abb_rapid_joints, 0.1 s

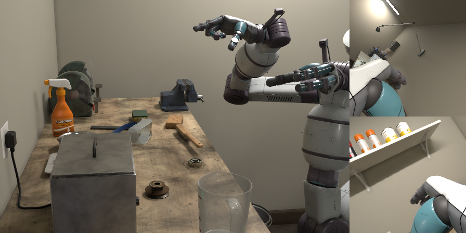R joints 115 36 -42 131 22 -93 116, 717 -52 408, 73 62 -29, 68 -64 36, 83, tips 21 -14 152, 22 126 154, 8 55 99. L joints 83 13 0 143 -34 -101 76, 643 379 349, 98 12 -13, 8 -97 -23, 119, tips 21 13 152, 30 -130 154, 6 -130 154. Torso joints 281. Camera 1049 1324 549, -14 -95 -28, -99 14 1
T_ROB_R: MoveAbsJ [115.4,35.7,-42.1,130.9,22.1,-93.1,116.1], vmax, fine, tool0;
T_ROB_R: g_MoveTo 83.5;
T_ROB_R: Set_thumb [21.4,-13.7,151.9];
T_ROB_R: Set_index [21.9,125.5,154.1];
T_ROB_R: Set_middle [8.4,54.7,98.6];
T_ROB_L: MoveAbsJ [83.0,12.7,0.2,142.7,-33.7,-101.4,76.2], vmax, fine, tool0;
T_ROB_L: g_MoveTo 119.0;
T_ROB_L: Set_thumb [21.3,13.5,151.9];
T_ROB_L: Set_index [29.9,-129.5,153.6];
T_ROB_L: Set_middle [5.8,-130.0,154.5];
Set_torso [280.7];

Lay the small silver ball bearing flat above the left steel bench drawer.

T_ROB_R: g_MoveTo 81.8;
T_ROB_R: Set_thumb [21.2,-13.5,151.9];
T_ROB_R: Set_index [20.9,124.5,154.1];
T_ROB_R: Set_middle [8.4,54.7,92.6];
